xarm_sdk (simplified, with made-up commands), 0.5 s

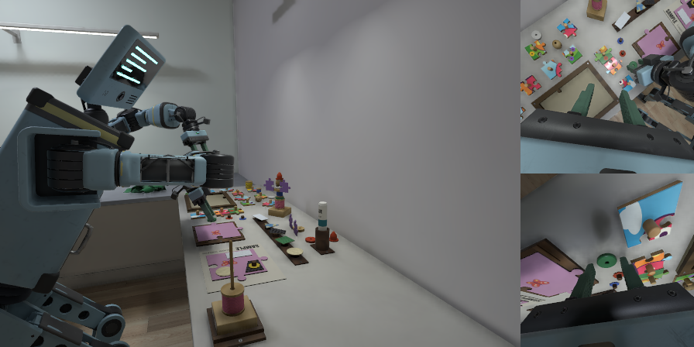R 483 -21 22, 41 -18 -89, 40 92 0, 46. L 526 146 225, 20 -41 -89, -90 -43 -1, 46. Base. Camera 105 -1025 359, 51 85 -17, 86 -52 -2
right.set_servo_cartesian([483.1, -20.8, 21.7, 180.0, 26.7, 156.2])
right.set_gripper_position(353)
left.set_servo_cartesian([526.3, 145.7, 225.4, -179.5, -26.9, -64.5])
left.set_gripper_position(355)
base.move(0.0, 0.0, 0.0)

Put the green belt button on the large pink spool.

right.set_servo_cartesian([483.2, -20.7, 14.9, 179.9, 26.7, 156.2])
left.set_servo_cartesian([526.2, 145.7, 225.3, -179.5, -26.9, -64.5])
